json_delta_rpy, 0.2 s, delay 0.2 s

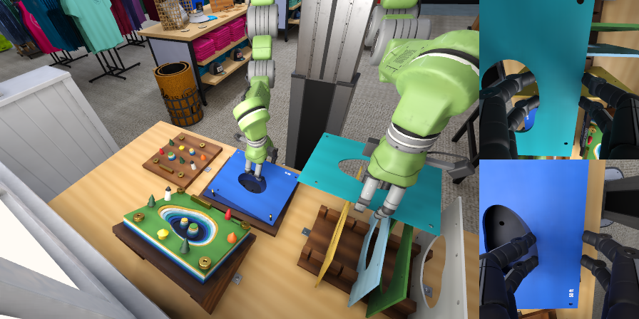R 438 -15 65, -20 0 -98, -98 6 20, 55, tips 18 -36 146, 18 36 146, -18 36 146, -18 -36 146. L 536 294 234, 0 0 -100, 100 1 0, 54, tips 18 34 146, 18 -36 146, -18 -32 146, -18 34 146. Base. Camera 873 235 622, -55 -44 -71, -54 83 -10

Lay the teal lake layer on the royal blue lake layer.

{"right": {"position": {"x": -1.2, "y": 0.0, "z": 1.4}, "rotation": {"roll": 0.1, "pitch": -1.5, "yaw": 0.4}, "grip": 0.32}, "left": {"grip": 0.31}}
